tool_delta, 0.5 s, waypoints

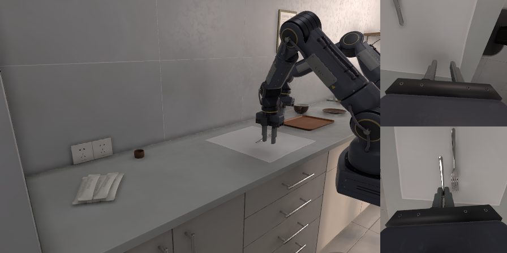R 467 331 1282, -13 98 -15, -74 1 68, 5. L 338 363 1042, 4 100 4, 66 0 -75, 32. Base. Camera 430, -1 27 96, 100 3 0

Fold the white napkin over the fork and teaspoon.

R583513563499500501500 L438544502500494505500 B500500500
